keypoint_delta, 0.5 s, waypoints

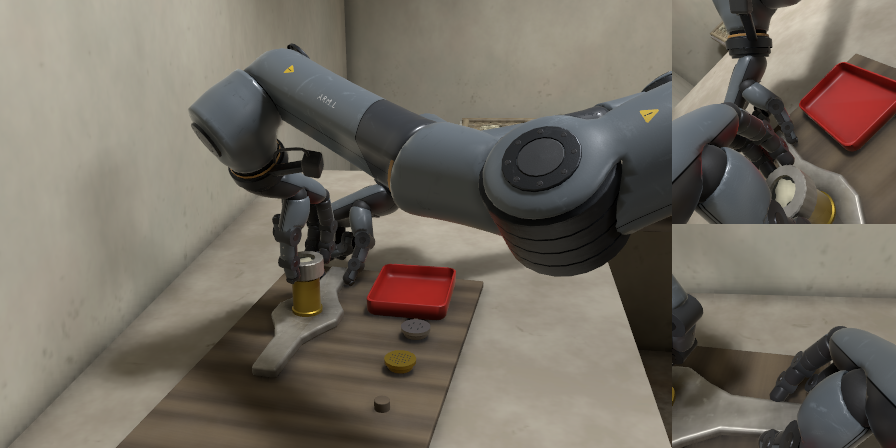R -18 407 923, -21 85 -49, -86 7 50, 14, tips 18 24 123, 25 64 125, 6 45 64, -14 43 57. L -51 341 813, 0 100 -1, -43 -1 -90, 46, tips 17 -15 123, 26 -78 125, 6 -77 125, -13 -40 66. Base. Camera 1230, -1 34 94, 100 4 0

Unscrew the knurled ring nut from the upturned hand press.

R500502499488501508512499493t505526492i498474489m500500500r500500500 L500500499516500503484499499t500497500i499508500m500505500r500500499 B500500500
